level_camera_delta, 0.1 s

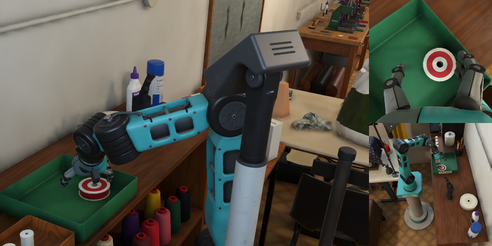R -202 612 1018, -21 80 56, 88 -9 46, 97, tips 0 -57 122, 19 56 123, 0 56 123, -19 56 123. Camera 669, 3 40 92, 100 -7 0

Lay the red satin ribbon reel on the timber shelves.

R503500502501518499501t500499500i500500500m500500500r500500500
